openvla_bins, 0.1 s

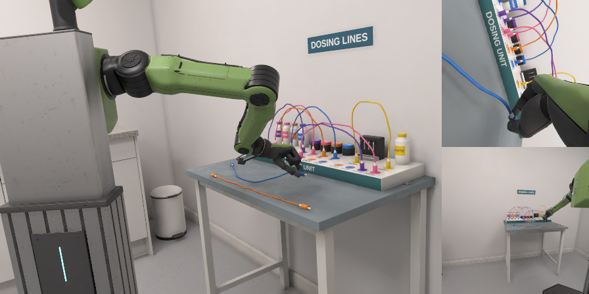R 267 87 1276, 66 73 -15, 62 -43 66, 2, tips 14 36 124, 16 60 126, 7 44 63, -10 42 56. Base. Camera 1220, -9 -98 -19

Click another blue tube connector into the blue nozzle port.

134 122 131 147 138 128 1 128 127 129 128 128 128 128 128 128 128 128 128 128 128 128
